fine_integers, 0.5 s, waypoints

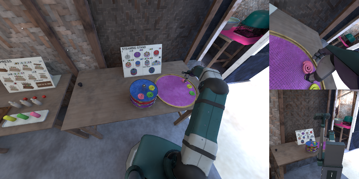R 805 -7 44, 0 0 -100, 100 -3 0, 59, tips 15 10 124, 21 84 125, 4 84 125. Base. Head 24 53. Camera 7 203 709, 55 25 -80, 41 -91 0
80514,-732,4381,22560,21860,23,5878,1504,995,12447,2142,8365,12535,406,8381,12543,0,0,0,4223,9213

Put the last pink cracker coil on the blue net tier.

79774,-694,2091,22558,21846,15,6125,1514,845,12445,2139,8473,12532,410,8495,12543,0,5,-1,4219,9208
